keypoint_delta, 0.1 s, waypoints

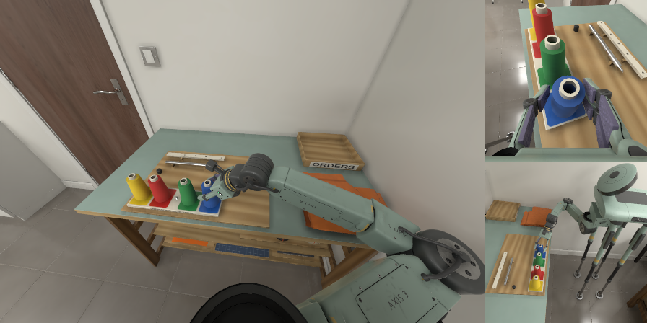R -121 438 369, -63 69 35, 42 -8 90, 58. Base. Camera 1311, 0 64 77, 100 0 0

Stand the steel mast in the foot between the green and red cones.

R500498500496502492503500508 B500500500
